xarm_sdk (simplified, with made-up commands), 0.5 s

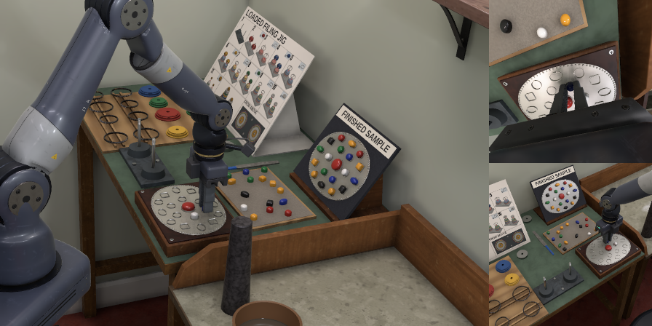R 461 -199 53, 0 0 -100, -69 -72 0, 14. Camera -943 -818 972, 83 32 -47, 39 -92 7
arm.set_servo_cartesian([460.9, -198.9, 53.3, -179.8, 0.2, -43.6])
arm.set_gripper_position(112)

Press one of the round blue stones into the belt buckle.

arm.set_servo_cartesian([461.6, -199.0, 51.4, -179.9, 0.2, -43.5])
arm.set_gripper_position(228)
